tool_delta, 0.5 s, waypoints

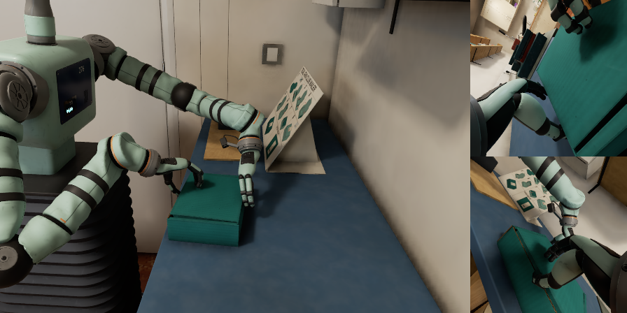R -108 450 777, 34 93 14, 85 -37 38, 38, tips 14 13 105, 18 64 105, 4 64 106. L 50 476 782, 19 97 -12, 14 9 99, 70, tips 13 2 104, 17 -81 105, 3 -81 105. Base. Camera 1382, 1 42 91, 100 -2 0

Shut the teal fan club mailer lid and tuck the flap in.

R496506502499501500487t498504500i500500500m500500500 L500500500500500500500i501501501 B500500500
